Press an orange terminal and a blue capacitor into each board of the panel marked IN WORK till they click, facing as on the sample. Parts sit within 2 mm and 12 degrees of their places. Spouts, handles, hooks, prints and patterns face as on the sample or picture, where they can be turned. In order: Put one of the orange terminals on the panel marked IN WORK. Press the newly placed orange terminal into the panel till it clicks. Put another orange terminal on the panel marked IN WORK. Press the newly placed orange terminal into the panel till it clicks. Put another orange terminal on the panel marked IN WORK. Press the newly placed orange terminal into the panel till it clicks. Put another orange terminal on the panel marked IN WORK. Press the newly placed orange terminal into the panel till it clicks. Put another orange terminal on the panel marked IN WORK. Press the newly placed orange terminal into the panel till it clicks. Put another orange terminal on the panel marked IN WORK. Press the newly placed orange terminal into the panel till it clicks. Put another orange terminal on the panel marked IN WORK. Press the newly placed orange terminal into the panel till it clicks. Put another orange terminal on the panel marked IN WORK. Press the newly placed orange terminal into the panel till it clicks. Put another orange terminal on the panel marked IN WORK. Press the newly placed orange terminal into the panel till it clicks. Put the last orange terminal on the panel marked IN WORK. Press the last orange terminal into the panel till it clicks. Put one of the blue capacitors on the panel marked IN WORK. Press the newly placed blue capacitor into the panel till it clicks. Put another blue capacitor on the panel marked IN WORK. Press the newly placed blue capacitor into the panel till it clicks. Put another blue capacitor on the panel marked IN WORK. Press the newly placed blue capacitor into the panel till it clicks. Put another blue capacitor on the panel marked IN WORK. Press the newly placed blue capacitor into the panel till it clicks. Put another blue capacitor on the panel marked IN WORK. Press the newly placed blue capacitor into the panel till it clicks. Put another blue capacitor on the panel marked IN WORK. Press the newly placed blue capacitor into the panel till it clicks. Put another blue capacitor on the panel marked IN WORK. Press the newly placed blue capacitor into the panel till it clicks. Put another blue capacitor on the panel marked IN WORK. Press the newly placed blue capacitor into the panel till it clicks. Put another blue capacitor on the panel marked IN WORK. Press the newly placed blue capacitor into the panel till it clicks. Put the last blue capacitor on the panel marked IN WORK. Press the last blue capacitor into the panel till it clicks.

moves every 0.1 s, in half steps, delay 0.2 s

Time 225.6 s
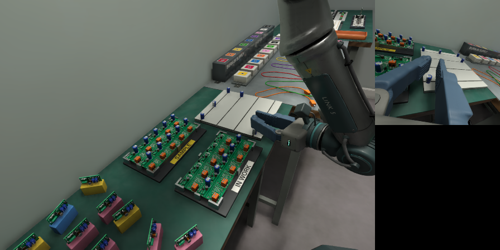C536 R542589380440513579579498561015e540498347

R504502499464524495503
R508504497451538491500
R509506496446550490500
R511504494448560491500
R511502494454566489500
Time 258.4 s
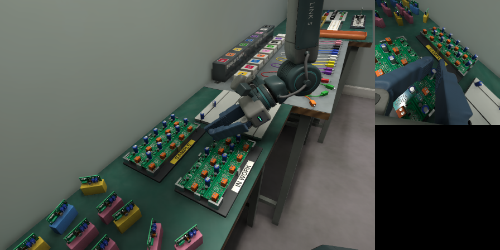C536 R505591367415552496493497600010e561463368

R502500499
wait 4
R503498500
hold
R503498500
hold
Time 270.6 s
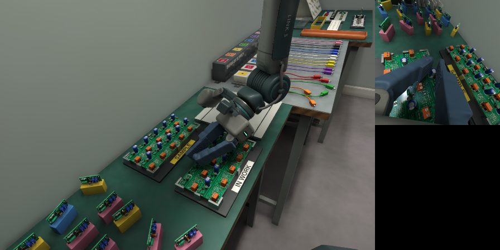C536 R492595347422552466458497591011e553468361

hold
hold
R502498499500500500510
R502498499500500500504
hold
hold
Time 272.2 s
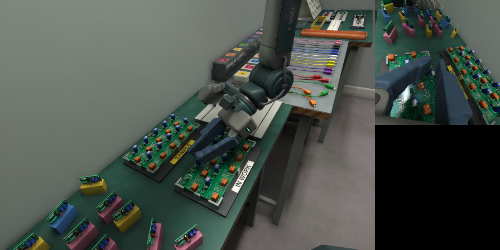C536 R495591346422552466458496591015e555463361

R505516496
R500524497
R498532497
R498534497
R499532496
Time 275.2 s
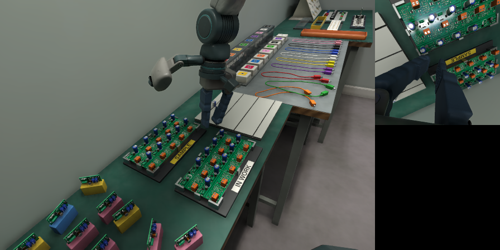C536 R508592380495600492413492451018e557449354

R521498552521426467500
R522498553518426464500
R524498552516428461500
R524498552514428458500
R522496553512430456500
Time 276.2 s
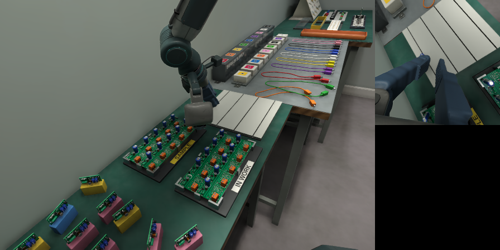C536 R517591407543581540527531409018e546469350

R522494551501446437500
R520498545500454443500
R519504539500464450500
R513508525501478464500
R510512513500488480500
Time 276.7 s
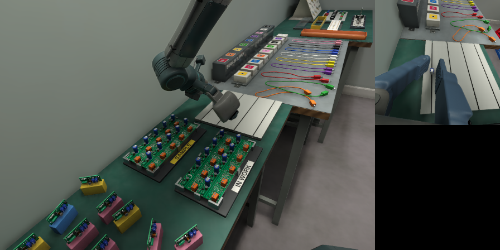C536 R521590420555557561573503431018e542484350

R505510504
R506508501
R504504499
hold
R503498500500500500500
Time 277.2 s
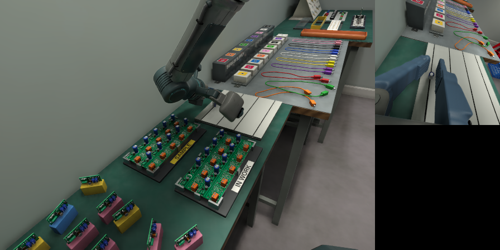C536 R522593422557552564576497435018e542490350

hold
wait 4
R503510498
R504522499
R503524500
R500514503
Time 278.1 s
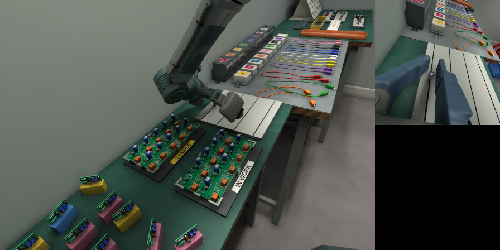C536 R522595421557552564576496435018e542492350

R500504503500500500500
R501498502500500500482
hold
hold
hold
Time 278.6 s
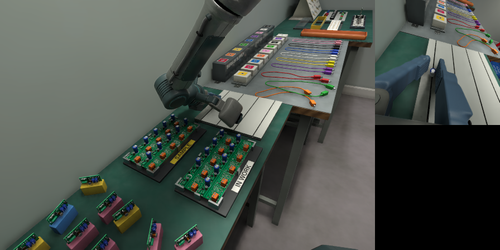C536 R521598422557552564576496435014e542495350

R502496499
R502480499
R502464499
R502452496501502504500
R502454489499508508500
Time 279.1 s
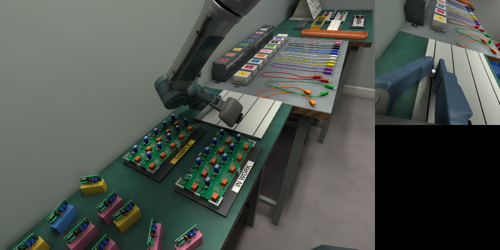C536 R521596422557551564576496435010e542491350

R500464473497518520500
R498480454495530534500
R500492436495544544500
R496498424492556550500
R494502418490562550500
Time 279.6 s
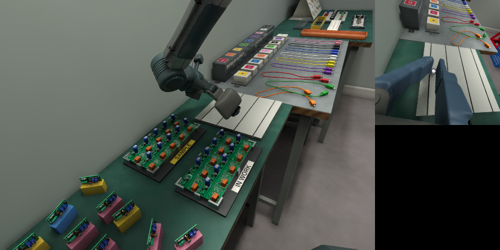C536 R520588415556563555565508424010e543477349

R493502416488566548500
R491504417489570543500
R489502418489574538500
R486502421486576535500
R483500420484576532500
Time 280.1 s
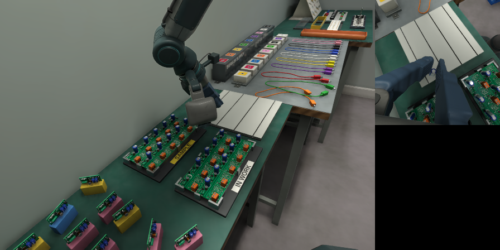C536 R517589394546586520506519402010e547464349

R482500421483578527500
R479498424481578524500
R475498426478578521500
R474498427476578515500
R472498429472578513500
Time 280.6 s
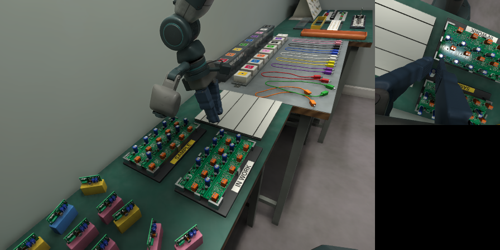C536 R511589373523596483439500421010e552457352

R468496429471578511500
R466496433467576509500
R464496435462574506500
R462496436458572504500
R461496434454570502500
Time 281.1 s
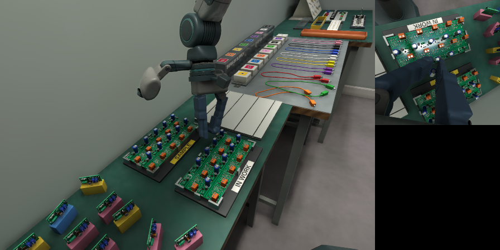C536 R502589355491588453404480480010e555455355

R460494435450566500500
R460494440447562499500
R465500449452550498500
R472506459457540499500
R483512473470524500500
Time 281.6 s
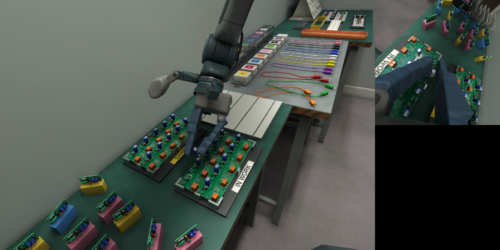C536 R491587340458564436412487545010e553463358

R494516485484512499500
R500514493494504499500
R500512497498502501500
R503506500
hold
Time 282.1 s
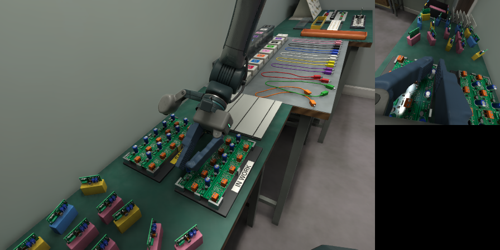C536 R487591335448552432420497559010e551470359

hold
hold
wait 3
R500498497500506500500
R499500496500512500500
R499504496500510500500
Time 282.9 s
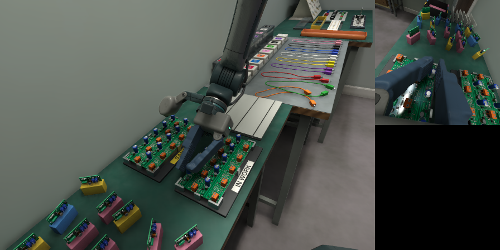C536 R487592335447552433421497561010e550471359

R502508499
R503512500
R503510500
R502506499
hold
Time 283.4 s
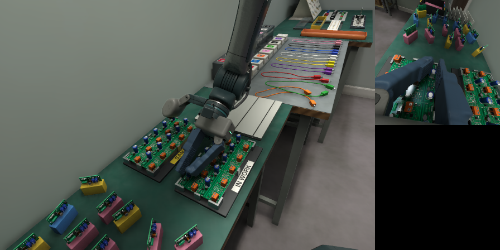C536 R487594335444552435423497564010e550472359

hold
R502500499500500500510
R502500499500500500504
hold
hold
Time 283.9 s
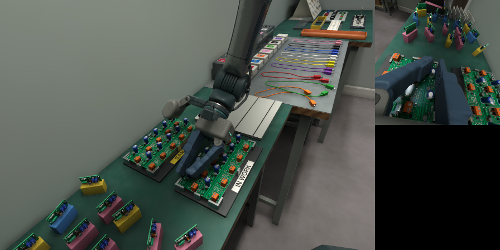C536 R487595335444552435423497564021e550473358

hold
hold
hold
R503496500
R501488502
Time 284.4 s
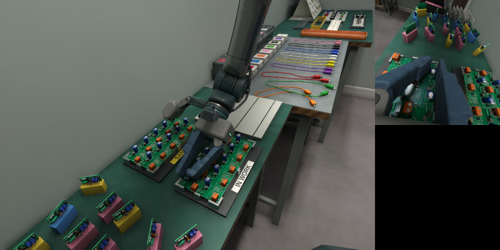C536 R487595335444552435423497564015e550473358

R501476502
R506472501
R513478500
R518488501
R522494503
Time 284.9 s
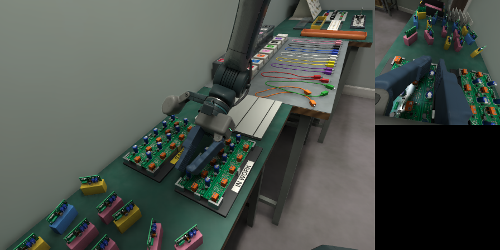C536 R488591335444552435423497564015e551469358

R518502504
R510512500
R503520498
R501528494
R501534494
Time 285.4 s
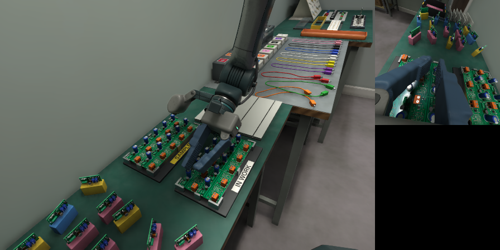C536 R491591336443551435423496564015e552469360

hold
R499524496
R500510497
R503502498
R503500498
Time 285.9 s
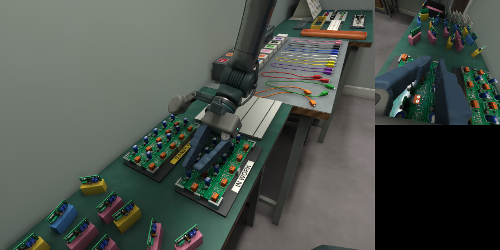C536 R491592336443550435423497564015e552470360

hold
hold
R503484498
R504464499502500499515
R505442504
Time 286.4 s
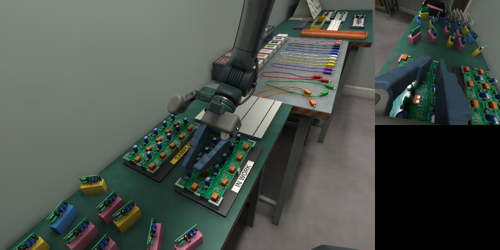C536 R491590336444551435423497564015e552468360

R510432510500500500540
R517422520500500500530
R525416527500500500540
R528420531500500500528
R528434531
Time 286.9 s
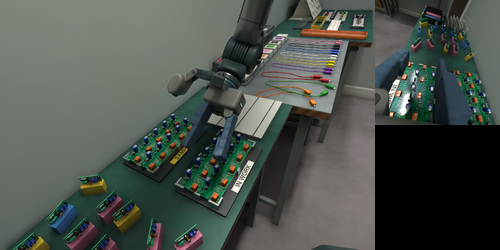C536 R495571340443552436424496565085e559452359

R522454523
R513472515
R506486505
hold
hold
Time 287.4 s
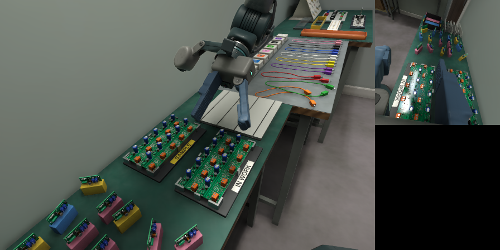C536 R499563345444552436424497564088e566443360

hold
hold
hold
hold
hold
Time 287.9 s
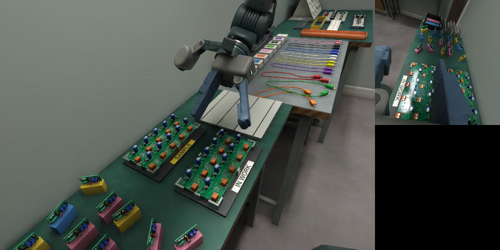C536 R499563345444552436424497564088e566443360

hold
hold
hold
hold
hold
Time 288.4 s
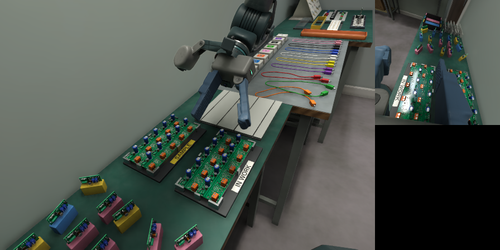C536 R499563345444552436424497564088e566443360

done
